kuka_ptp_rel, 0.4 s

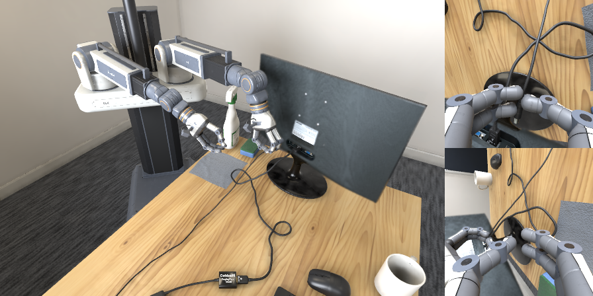R joints -39 81 50 18 -25 154, 546 279 150, 56 63 -54, -30 -46 -84, 6, tips 0 -12 145, 12 11 147, -12 11 147. L joints 25 92 110 -2 -70 4, 610 437 145, 32 18 -93, -82 -44 -37, 0, tips 0 11 129, 12 -4 130, -12 -9 130. Torso joints 596. Camera 1268 141 680, -79 16 -59, 20 98 -1

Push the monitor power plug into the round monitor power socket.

R: PTP_REL {A1 -4.93, A2 -4.77, A3 46.9, A4 11.79, A5 6.34, A6 -12.12}
R: GRIP(6.2)
L: PTP_REL {A1 3.83, A2 -0.82, A3 9.3, A4 1.49, A5 0.90, A6 -4.06}
L: GRIP(0.0)
